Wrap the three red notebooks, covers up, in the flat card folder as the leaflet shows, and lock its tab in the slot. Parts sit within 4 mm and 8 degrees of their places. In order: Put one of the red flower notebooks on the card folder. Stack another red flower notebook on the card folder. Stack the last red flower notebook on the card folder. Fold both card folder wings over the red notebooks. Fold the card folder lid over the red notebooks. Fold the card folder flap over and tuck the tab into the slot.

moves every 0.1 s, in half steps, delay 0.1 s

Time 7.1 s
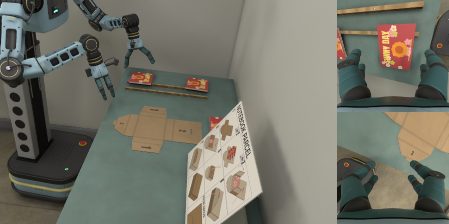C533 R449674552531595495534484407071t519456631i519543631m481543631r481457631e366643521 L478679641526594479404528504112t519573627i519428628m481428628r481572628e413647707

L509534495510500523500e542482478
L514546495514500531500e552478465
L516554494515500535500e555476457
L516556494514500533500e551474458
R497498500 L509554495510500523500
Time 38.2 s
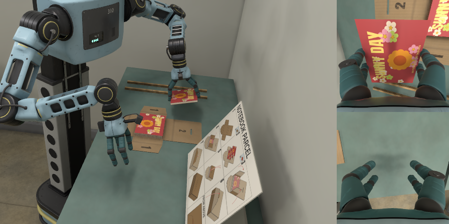C533 R475674451526595482494483402071t519456631i519543631m481543631r481457631e385643455 L530675559523596485403524503110t519562631i519436630m481436631r481562631e512613642

B473452490
B475456490
B479464492
B486476495
B494489498
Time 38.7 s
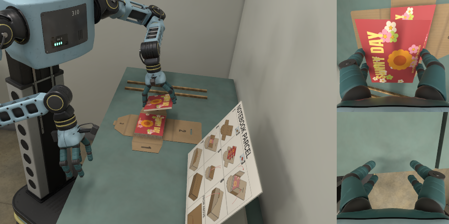C533 R445674435526595482490484402071t519456631i519543631m481543631r481457631e358643443 L504674541524596485403525506110t519562631i519436630m481436631r481562631e491613625

hold
hold
hold
L494496500500500500500
hold
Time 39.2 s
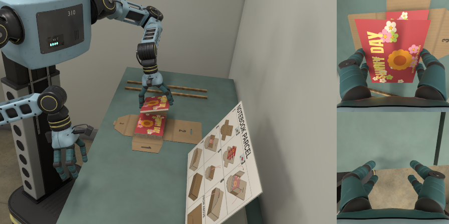C533 R443674434525595482490484402071t519456631i519543631m481543631r481457631e355643442 L502675539523596484403524507110t519562631i519436630m481436631r481562631e488613624

hold
hold
hold
hold
hold
